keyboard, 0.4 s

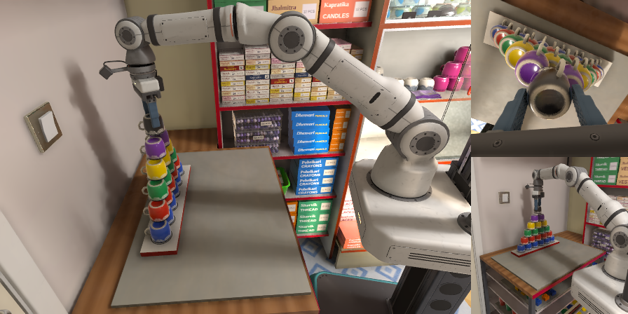R -248 310 719, 0 100 0, -50 0 87, 55. Base. Camera 1441, -2 53 85, 100 4 0

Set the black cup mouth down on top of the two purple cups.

> f10 z15
